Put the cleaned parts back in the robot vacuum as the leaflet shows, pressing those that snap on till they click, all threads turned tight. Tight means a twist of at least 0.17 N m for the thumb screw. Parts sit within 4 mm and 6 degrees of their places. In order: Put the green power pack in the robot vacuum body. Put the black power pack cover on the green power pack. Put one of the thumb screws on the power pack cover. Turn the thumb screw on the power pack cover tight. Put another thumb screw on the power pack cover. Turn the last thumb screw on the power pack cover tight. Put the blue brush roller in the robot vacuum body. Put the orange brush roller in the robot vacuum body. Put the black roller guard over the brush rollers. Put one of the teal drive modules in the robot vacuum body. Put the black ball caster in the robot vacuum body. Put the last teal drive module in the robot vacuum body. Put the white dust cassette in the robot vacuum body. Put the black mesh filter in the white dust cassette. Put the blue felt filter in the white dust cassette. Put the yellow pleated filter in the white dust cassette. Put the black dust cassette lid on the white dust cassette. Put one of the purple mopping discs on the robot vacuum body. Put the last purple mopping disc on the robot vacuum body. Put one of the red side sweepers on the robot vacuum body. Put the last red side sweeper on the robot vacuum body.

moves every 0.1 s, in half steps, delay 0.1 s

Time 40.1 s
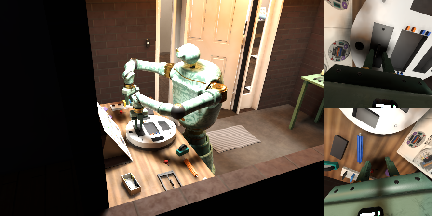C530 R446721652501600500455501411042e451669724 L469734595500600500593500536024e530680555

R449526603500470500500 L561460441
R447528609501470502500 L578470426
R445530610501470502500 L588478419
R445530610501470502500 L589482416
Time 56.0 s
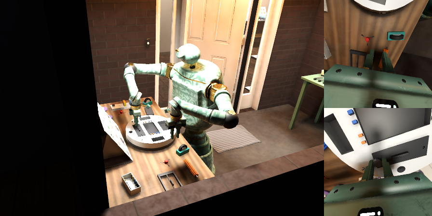C530 R463741611500600501528501404024e447663677 L525718543500600500593500536024e593672519

R500500500500588500500
R500500500500604500500
R500500500500604500500
R500500500500604500500
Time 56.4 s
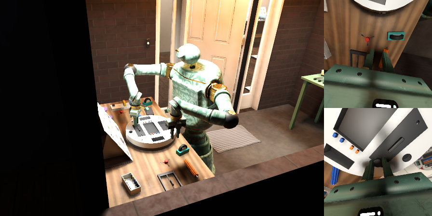C530 R463741611500600501459501409024e447667678 L525718543500600500593500536024e593672519

R500500500500606500500
R500500500500606500500
R500500500500604500500
R500500500500604500500
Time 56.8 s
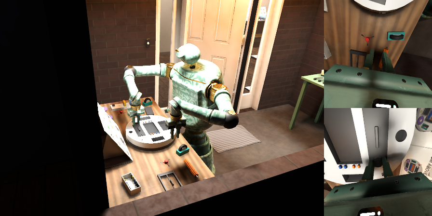C530 R463741611500600501407501464024e447670679 L525718543500600500593500536024e593672519

R500500500500606500500
R500500500500606500500
R500500500500604500500
R500500500500604500500
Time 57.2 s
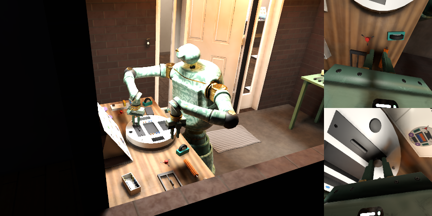C530 R463741611500600501408500540024e447675680 L525718543500600500593500536024e593672519

R500500500498606501500
R500500500500604500500
R500500500500604500500e504530503
R500500500500604500500
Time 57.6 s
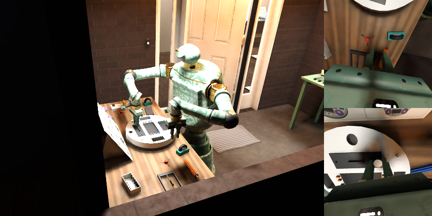C530 R463741610500600501463499593024e447681681 L525718543500600500593500536024e593672519

R500500500500606500500
R498500501501606502500
R498500501501604502500
R498500501500604500500
